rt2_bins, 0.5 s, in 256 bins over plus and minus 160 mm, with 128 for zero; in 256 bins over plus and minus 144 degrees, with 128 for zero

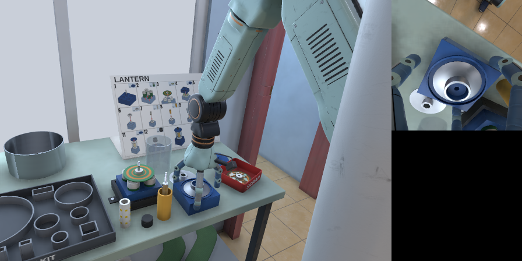R 418 27 38, 0 0 -100, -5 100 0, 120, tips 0 -71 147, 57 33 147, -58 34 147. Camera -107 358 503, 79 -46 -41, -46 -88 10

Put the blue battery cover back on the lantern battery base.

0 128 128 127 128 128 128 99 128 143 129 114 120 129 143 119 129
